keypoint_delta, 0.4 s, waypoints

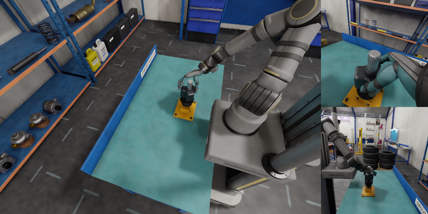R 123 574 529, -17 83 -53, -96 -2 28, 75, tips 13 -3 104, 17 84 106, 3 85 106. Base. Camera 747, -3 81 59, 100 4 0

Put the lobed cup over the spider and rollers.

R503459508505500498494500501t500494500i500505498m500503500 B500500500
